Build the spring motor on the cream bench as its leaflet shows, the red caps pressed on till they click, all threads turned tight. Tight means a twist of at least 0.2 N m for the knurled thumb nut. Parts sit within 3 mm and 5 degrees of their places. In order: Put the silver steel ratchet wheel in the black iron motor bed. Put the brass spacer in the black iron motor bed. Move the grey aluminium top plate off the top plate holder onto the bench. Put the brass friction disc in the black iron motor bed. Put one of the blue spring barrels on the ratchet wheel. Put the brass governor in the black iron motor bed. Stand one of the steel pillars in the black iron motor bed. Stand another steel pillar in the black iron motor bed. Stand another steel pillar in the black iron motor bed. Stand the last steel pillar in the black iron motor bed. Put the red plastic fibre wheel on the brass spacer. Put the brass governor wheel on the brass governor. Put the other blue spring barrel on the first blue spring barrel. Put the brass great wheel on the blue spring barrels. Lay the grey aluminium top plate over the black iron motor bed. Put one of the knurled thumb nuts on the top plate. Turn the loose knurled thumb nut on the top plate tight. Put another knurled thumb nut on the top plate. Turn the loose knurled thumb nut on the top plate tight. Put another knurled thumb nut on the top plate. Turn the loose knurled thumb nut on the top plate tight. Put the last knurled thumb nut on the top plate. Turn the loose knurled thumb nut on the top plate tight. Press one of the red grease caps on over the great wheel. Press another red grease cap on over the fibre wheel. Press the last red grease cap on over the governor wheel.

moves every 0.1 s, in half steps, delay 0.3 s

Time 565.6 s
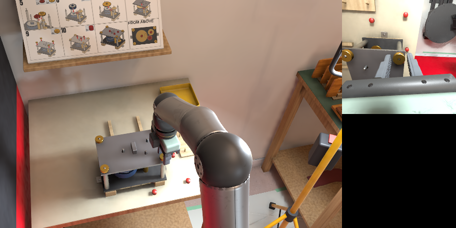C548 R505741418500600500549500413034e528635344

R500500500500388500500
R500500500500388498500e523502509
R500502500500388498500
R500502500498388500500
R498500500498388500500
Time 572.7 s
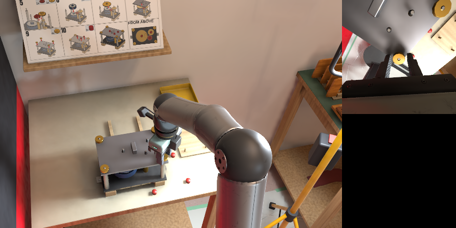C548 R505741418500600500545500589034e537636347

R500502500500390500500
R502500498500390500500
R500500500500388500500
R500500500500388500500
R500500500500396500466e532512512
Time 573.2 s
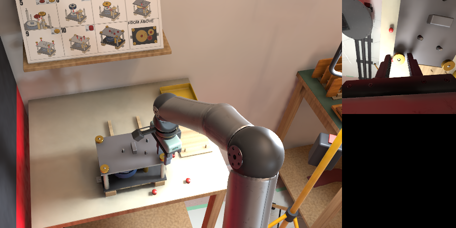C548 R505741418500600500442500582034e544637349

R500500500500436500500
R500500500500480500500
R502500500500498500500
hold
hold
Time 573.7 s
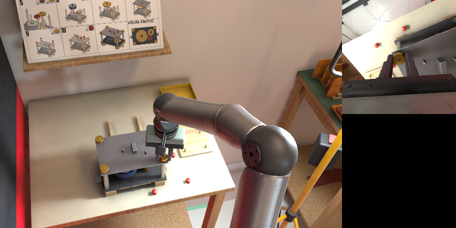C548 R505741418500600500400500502024e551639352

R500500500500548500500
R500500500500596500500
R502500500500612500500
R502500500500614500500
R502500500500614500500
R502500500500612500500
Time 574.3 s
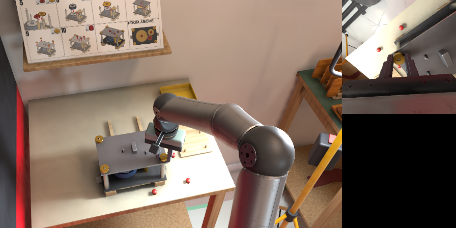C548 R505741418500600500407500536024e548638351

R502500500500612500500
R502500500500612500500
R502500500500612500500
R502500500500612500500
R502500500500612500500
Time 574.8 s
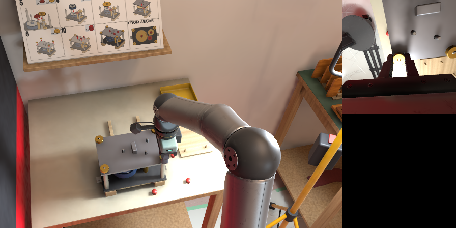C548 R505741418500600500478500598024e540636348

R502500498500612500500
R502500498500612500500
R502500498500614500500
R502500498500612500500e488498498
R502500498500612500500
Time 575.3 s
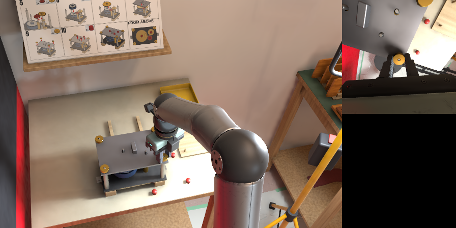C548 R505741418500600500583500556024e534636346

R500500498500612500500
R500500498500612500500
R500500498500612500500
R500500498500612500500
R500500500500612500500
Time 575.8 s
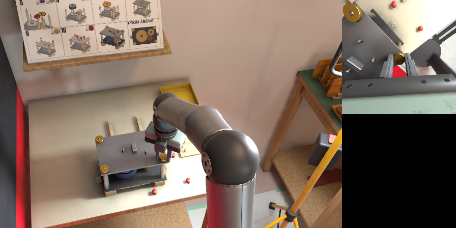C548 R505741418500600500588500453024e530635345

R500500500502612500500
R500500500502612500500
R500500500502612500500
R500500500502612500500e489500494
R500498500500604500510
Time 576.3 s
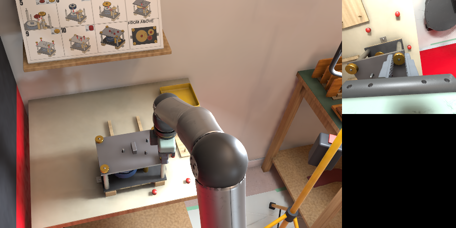C548 R505741418500600500499500400024e525635343

R500498500500564500500
hold
hold
R500502500500492500500
R500502500500452500500
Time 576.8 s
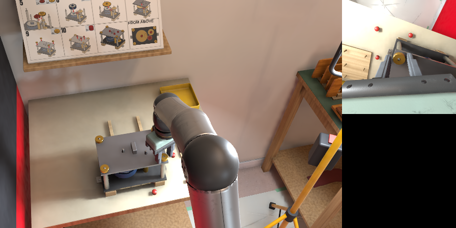C548 R505741418500600500420500440034e521636342

R500500500500410500500
R502498500500392500500
R500500500500388500500
R500500500500386500500
R500500500500388500500
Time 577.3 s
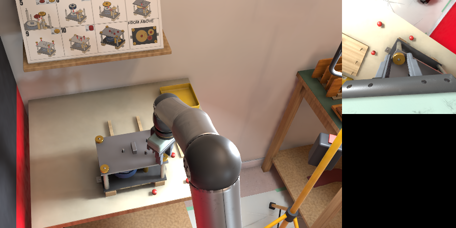C548 R505741418500600500437500422034e523635342

R500500500500388500500
R500500500500388500500
R500500500500388500500
R500500500500388500500
R500500500500388500500e523502509
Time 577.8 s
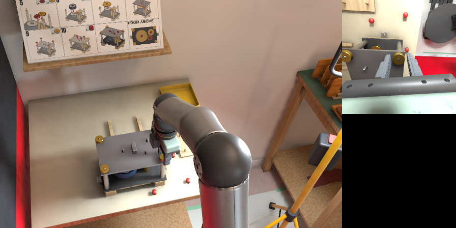C548 R505741418500600500549500413034e527635344

R500500500498388500500
R500500500500388498500
R498500500500388500500
R500500500500388500500
R502500502500388500500
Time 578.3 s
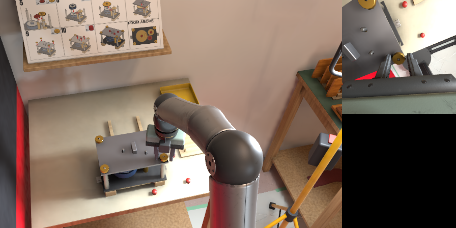C548 R506741418500600500600500502034e533635345

R500500500500388500500
R500500500500388500500
R500502500500388498500
R500500500500388498500e525504509
R500500498500388500500
